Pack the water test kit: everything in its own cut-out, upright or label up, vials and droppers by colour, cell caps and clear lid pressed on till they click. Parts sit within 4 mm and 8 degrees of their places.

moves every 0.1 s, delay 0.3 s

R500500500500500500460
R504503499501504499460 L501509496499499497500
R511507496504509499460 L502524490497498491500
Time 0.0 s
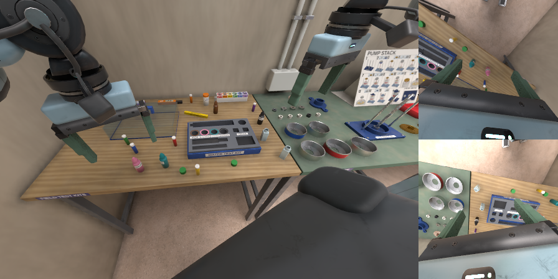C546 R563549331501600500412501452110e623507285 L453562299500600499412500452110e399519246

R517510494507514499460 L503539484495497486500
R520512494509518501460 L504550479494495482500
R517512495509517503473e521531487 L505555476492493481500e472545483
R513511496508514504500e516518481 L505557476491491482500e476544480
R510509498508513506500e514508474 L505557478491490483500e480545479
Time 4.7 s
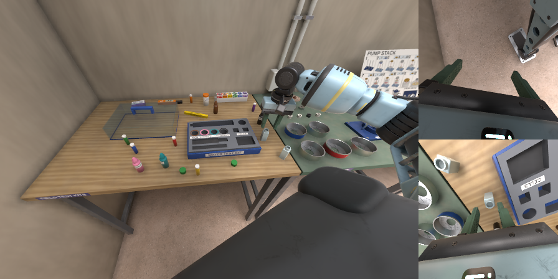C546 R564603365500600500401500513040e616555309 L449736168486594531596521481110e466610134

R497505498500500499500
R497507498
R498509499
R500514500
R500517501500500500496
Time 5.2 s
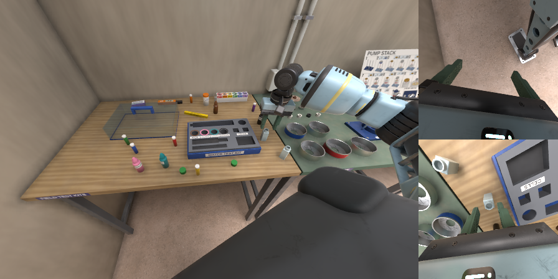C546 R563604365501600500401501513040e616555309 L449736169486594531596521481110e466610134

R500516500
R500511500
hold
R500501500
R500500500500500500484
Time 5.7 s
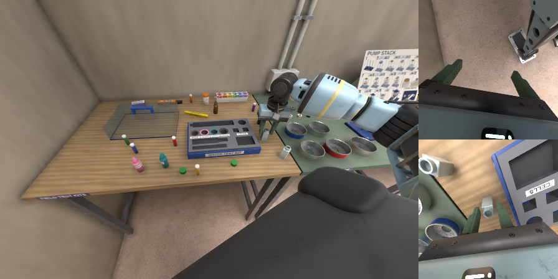C546 R563612365501600500401501513036e616557309 L449736168486594531596521481110e466610134

hold
hold
hold
hold
hold
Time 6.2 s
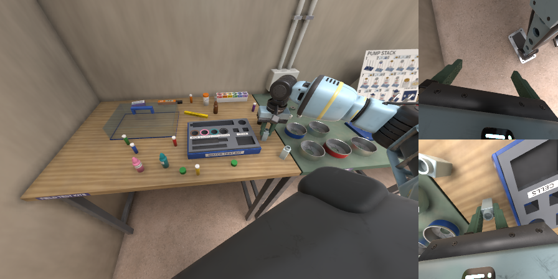C546 R563613365501600500401501513023e616557309 L449736169486594531596521481110e466610134

R499485500500499500500
R496470501500498500500
R486461504500494500500
R474463508500490500500
R463477512500488501500
R458494513500488501500
R466507511500491500500e473503516
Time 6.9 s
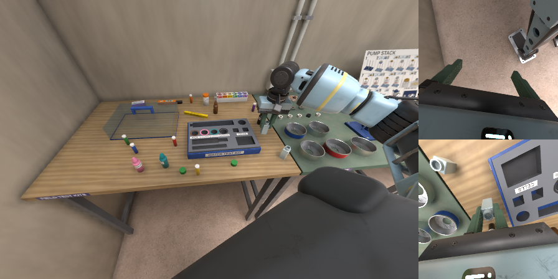C546 R559600366501600500400501506023e614556311 L449736169486594531596521481110e466610134

R479512506501494500500
R492509503
hold
hold
hold
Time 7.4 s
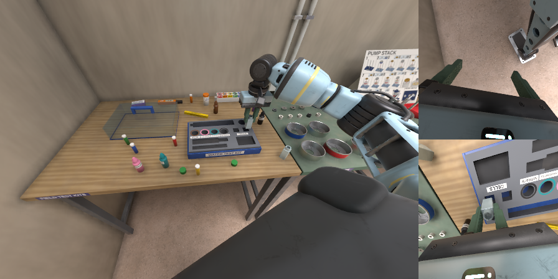C546 R543600371500600500401500490023e600557320 L449736168486594531596521481110e466610134

R498501499499500499500
R497502498
R497502499
R499503499
R500507500
R500511500
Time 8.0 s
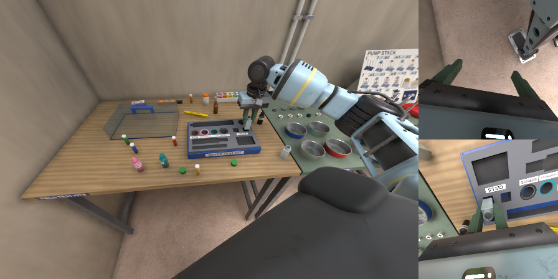C546 R542600371501600500401501490023e599558320 L449736168486594531596521481110e466610134

R500516500
R500519500
R501516500
R500510500
hold
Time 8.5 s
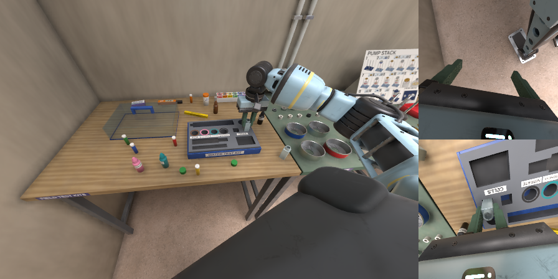C546 R542605371501600500401501490023e599559320 L449736168486594531596521481110e466610134

hold
R500501500500500500510
R500501500500500500507
hold
hold
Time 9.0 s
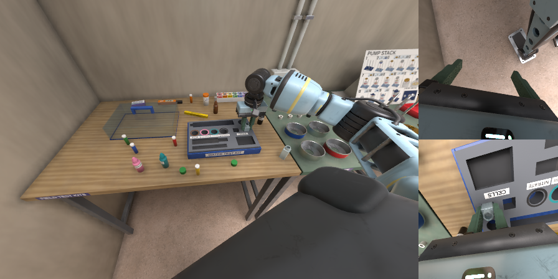C546 R542610371501600500401501490023e599561320 L449736169486594531596521481110e466610134

R500497500
R500482500
R502468498500499500500
R514467488500494500500
R527476476500487500500
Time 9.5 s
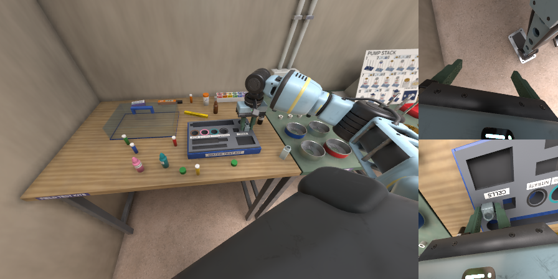C546 R542609370501600500401501490030e599561319 L449736168486594531596521481110e466610134

R538487467500480500500
R542496463500475500510
R543500461500473500500
R542500461499472501500
R541502463499475501500
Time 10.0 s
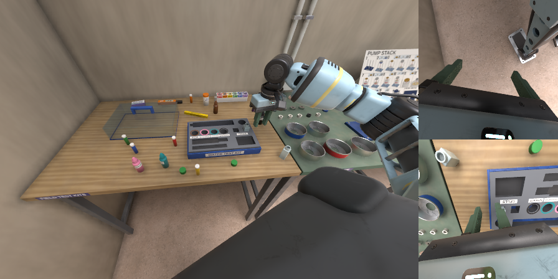C546 R554596360501600501405501468030e610556313 L449736168486594531596521481110e466610134

R538506466500479500500
R525514477500487500500
R512519489
R503514498499499500500
hold
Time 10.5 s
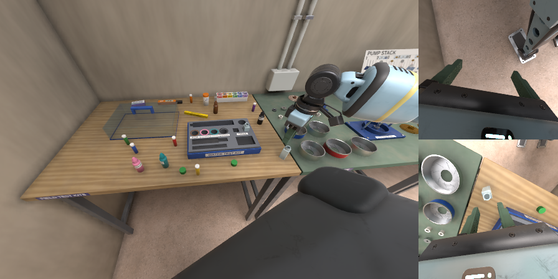C546 R575598341500600501428501430040e632545291 L449736169486594531596521481110e466610134

R500500500
hold
R500501500
R499507500500499499500
R498514500
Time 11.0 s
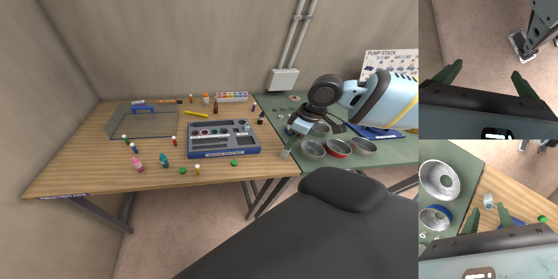C546 R577603339500600500430500429040e634543287 L449736169486594531596521481110e466610134

R498518500
R499519500500500500496
R500516500
R500511500
R500505500
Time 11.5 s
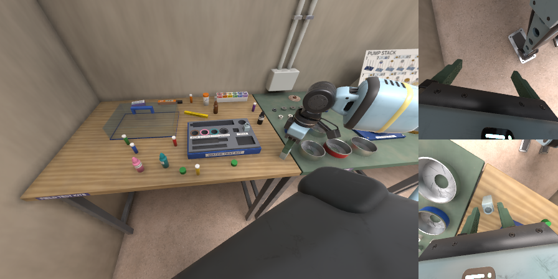C546 R576609339501600500431500428040e633544288 L449736168486594531596521481110e466610134

hold
hold
R500500500500500500484
hold
hold
hold
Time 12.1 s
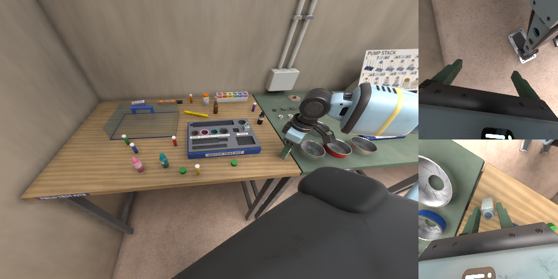C546 R576613339501600500431500428036e633545289 L449736168486594531596521481110e466610134

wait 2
R498484501500499500500
R495468504500497500500
R484461511500491500500
R471465518500485500500
R461474526500479500500e470516541
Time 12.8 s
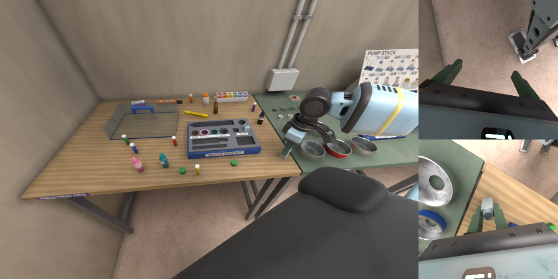C546 R576610339501600500431500428023e633545289 L449736168486594531596521481110e466610134

R456484530500476500500e463516543
R453487531500474500500e455515544
R452489530500473499500e451512541
R453488531501473500500e450506536
R454492531501475500500e451503530
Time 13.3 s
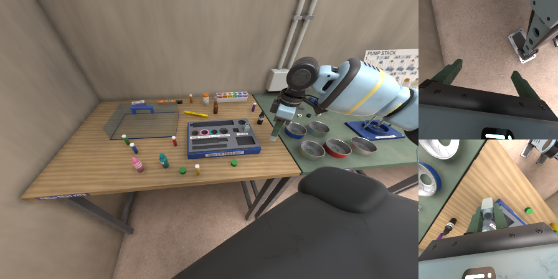C546 R560594350500600500455500411023e621551304 L449736168486594531596521481110e466610134

R459505527501479500500
R465518523501483500500
R479526514500490500500
R492525506500496500500
R500516501
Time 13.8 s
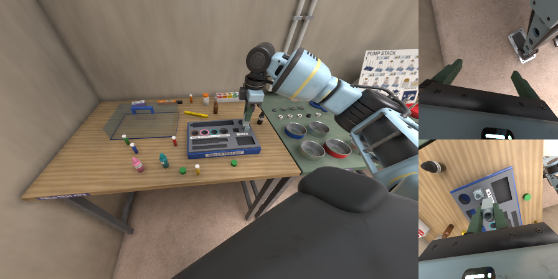C546 R535591366501600499501499400023e595555322 L449736169486594531596521481110e466610134

hold
hold
hold
R501502500501500500500
R500505501501500501500
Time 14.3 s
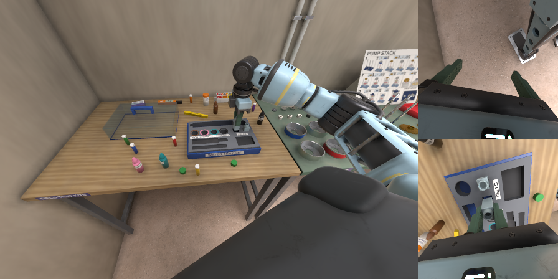C546 R530600370502600499510499401023e590559324 L449736169486594531596521481110e466610134

R500508500
R500511500
R501517500
R500520500
R500516500
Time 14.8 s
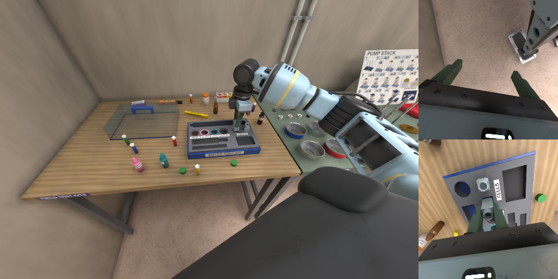C546 R530603370501600500510500401023e590560324 L449736169486594531596521481110e466610134

R500509500
R500504500
hold
R500501500
hold
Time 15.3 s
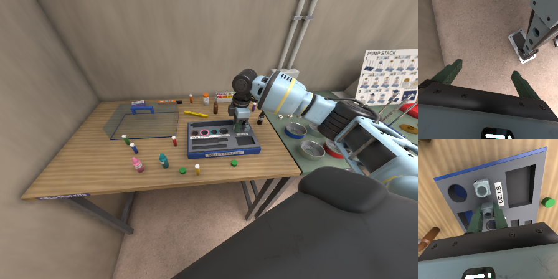C546 R530610370501600500510500401023e591563323 L449736169486594531596521481110e466610134

R500501500500500500507
hold
hold
hold
R500497500
R499484500
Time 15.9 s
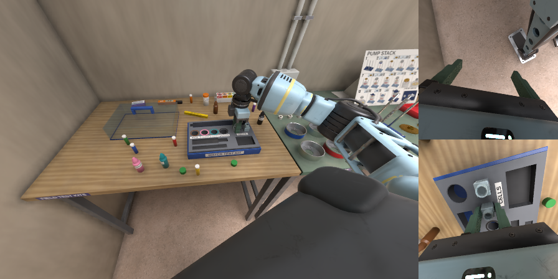C546 R530610370501600500510500401030e591563323 L449736169486594531596521481110e466610134

R495470499500499500500
R481467491500496500500e490486506
R467474481500494500500
R457483475500491500500
R453491473500489500512
R452496472500487500500
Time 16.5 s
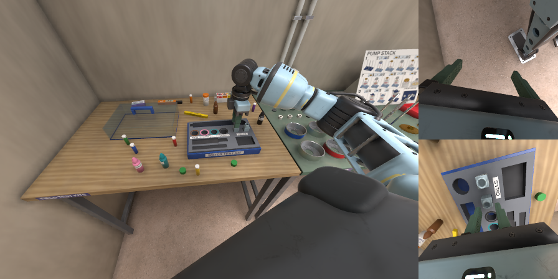C546 R526600368501600501513500401030e589559324 L448736169486594531596521481110e466610134

R453499472499486500500e467499506
R453500473499486500500e466490506
R452500473500485500500e464491504
R452501472500485501500e462497502
R453501472499486501500
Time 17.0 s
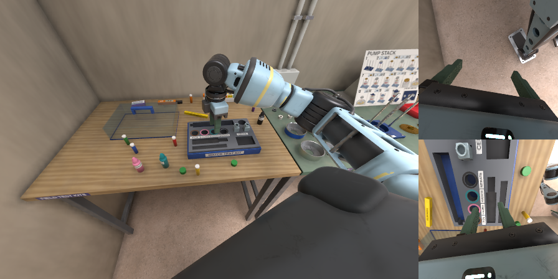C546 R502595354501600501533500406042e573559328 L449736169486594531596521481110e466610134

R454501473500487500500
R452501473500487500500
R453503473500489500500
R457505475500491501500
R469508482500494501500
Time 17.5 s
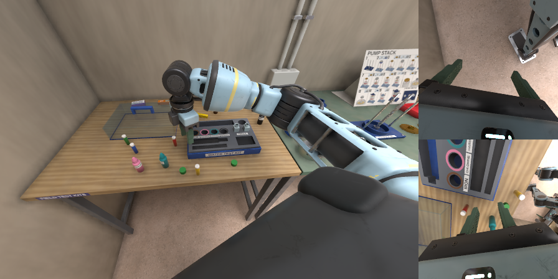C546 R476595339501600500557500418042e551556329 L449736169486594531596521481110e466610134

R482511489500497500500
R492508495500499500500
hold
hold
hold
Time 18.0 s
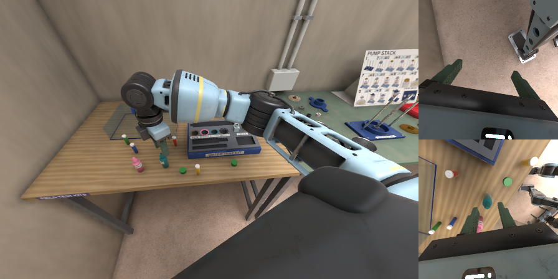C546 R457599329501600500568500427042e533558325 L449736169486594531596521481110e466610134

hold
R498509502e500500500
R497518504501500500500
R498524503
R500525500500500500496
R500521500
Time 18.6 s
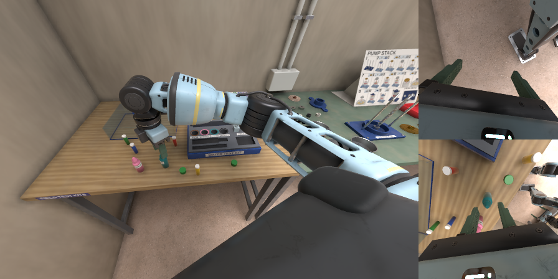C546 R456601328500600500568500427042e533558324 L449736169486594531596521481110e466610134

R500514500
R500507500
hold
hold
R500500500500500500485
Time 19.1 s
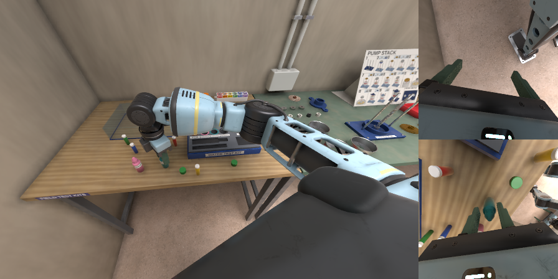C546 R456612329501600501568500427038e533563324 L449736168486594531596521481110e466610134

hold
hold
hold
hold
R500500500500500500497
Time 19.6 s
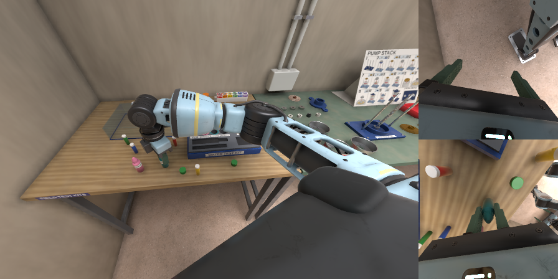C546 R456612329501600501568500427026e533563324 L449736168486594531596521481110e466610134

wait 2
R502486503
R506472507500501500500
R518469516500504500500
R531475524500507500500
R540483531500509500500e536489511
R542490533500511500500
R542495533500511499500
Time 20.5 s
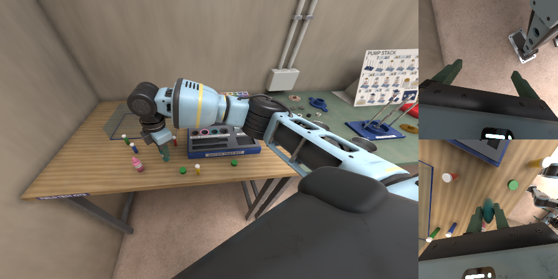C546 R460603332501600501566500425026e536559325 L449736169486594531596521481110e466610134

R543498532500511499500
R543499533500511500500
R542500533500511500500
R541501533500509500500
R538503530501508499500e525496499
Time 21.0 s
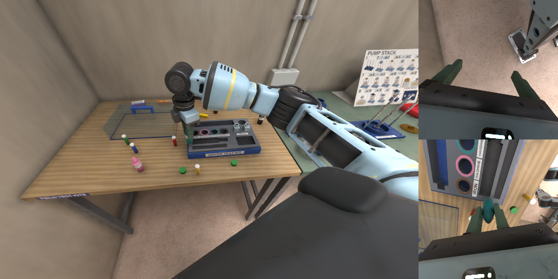C546 R482598349501600501551500414026e555556329 L449736168486594531596521481110e466610134

R530504523501506499500
R520504515500503500500
R510503508500501500500
R503501503
hold
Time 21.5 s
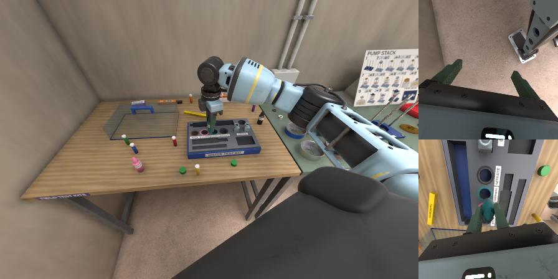C546 R502599365501600501536500407026e569556329 L449736168486594531596521481110e466610134

hold
R500502500
R500504500
R500508500
R500511500
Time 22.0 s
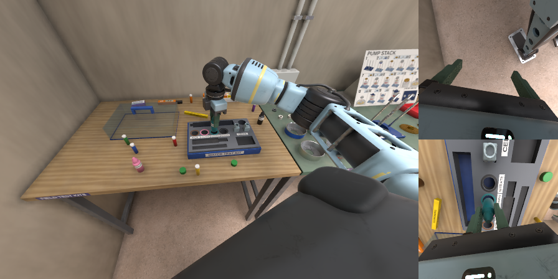C546 R505600367501600501535500407026e571556329 L449736169486594531596521481110e466610134

R501516500
R500520500
R500517500
R500509500
R500503500
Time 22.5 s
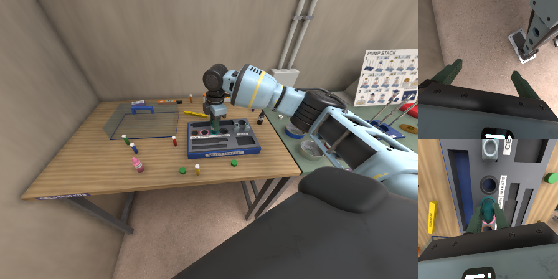C546 R505606367502600501536500407026e571559329 L449736169486594531596521481110e466610134

hold
hold
R500502500499500500507
hold
R500502500500500500500
hold
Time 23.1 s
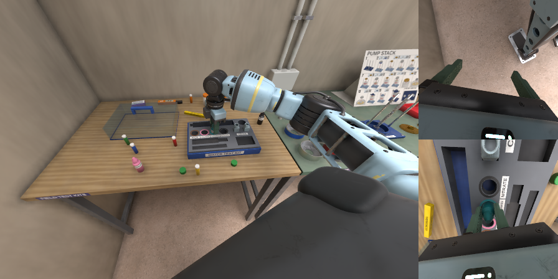C546 R505610367501600501536500407026e571561328 L449736169486594531596521481110e466610134

R500491500
R499475501
R497461498501499500500
R494455491501497500500
R487459481500493500500e495481502
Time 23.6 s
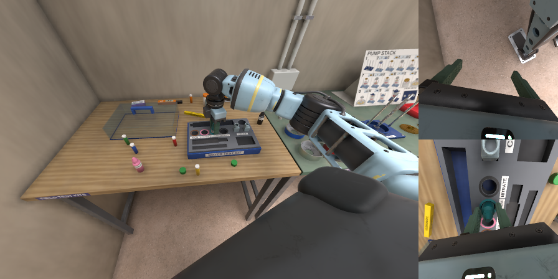C546 R505607367501600501536500407033e571561328 L449736168486594531596521481110e466610134

R479469470499489500500e491483502
R474482461499486500508e488488502
R472491457499484500500e487493501
R472496457499482500500e485490501
R473500458499482500500e482491501
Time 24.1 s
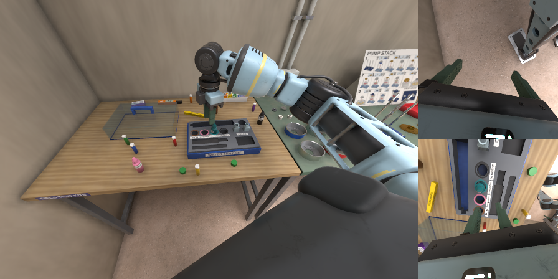C546 R498588358501600501547501412035e568551330 L449736168486594531596521481110e466610134

R473505459499482500500e480498500
R473511459499483500500
R475520462500484501500
R478532467500486501500
R485540476499490500500
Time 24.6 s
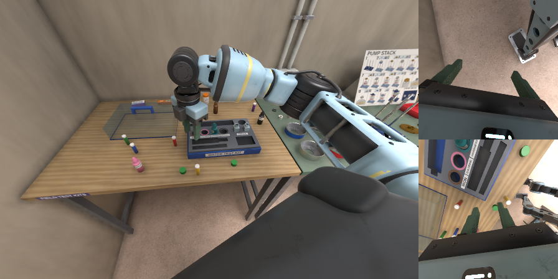C546 R483588335501600501573500431041e560548330 L449736169486594531596521481110e466610134

R491546486499494500500
R496543494500497500500e499519498
R499534498
R501521500
R501508500
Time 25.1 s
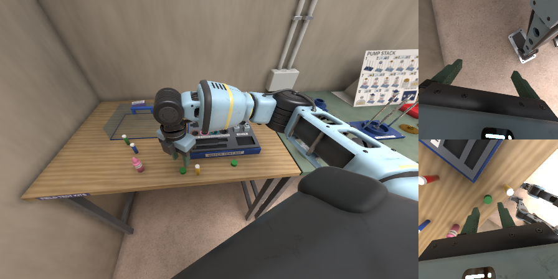C546 R474607322501600500585499447041e551558329 L449736169486594531596521481110e466610134

hold
R500500500
hold
R499504501
R497511501
R497514500500500499496
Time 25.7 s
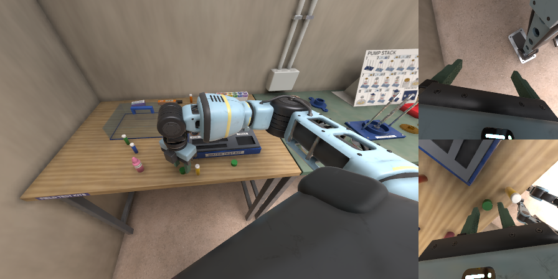C546 R474614322501600500585500447041e551562328 L449736168486594531596521481110e466610134

R499512500
R500508501
hold
R500501500
R500500499501500500479
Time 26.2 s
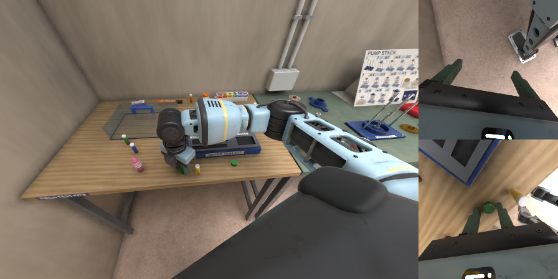C546 R474619322501600500585499447037e550564328 L449736168486594531596521481110e466610134

hold
R500500500
hold
hold
R500500500500500500490
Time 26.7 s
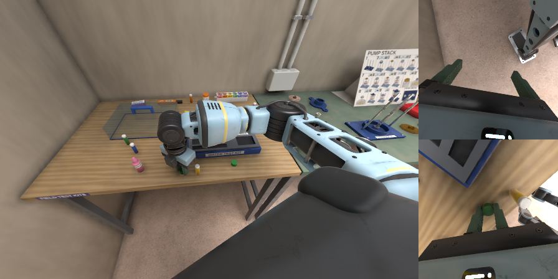C546 R474620322501600501585499447024e550564328 L449736168486594531596521481110e466610134

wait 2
R502486503
R507472507500502500500
R518467517500506500500
R529472526500509500500
R537477532500512500500e536485503
R539483533500514500500e537487501
